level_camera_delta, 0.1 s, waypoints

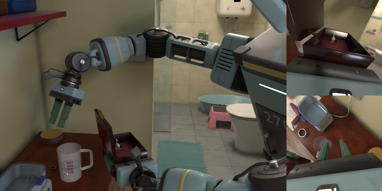R -278 398 849, -29 86 -41, -79 2 62, 35. L -55 470 760, -41 4 91, 91 3 41, 94. Camera 1354, 0 34 94, 100 -1 0

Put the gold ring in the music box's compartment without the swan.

R482542513496487504500 L500499500500500500490
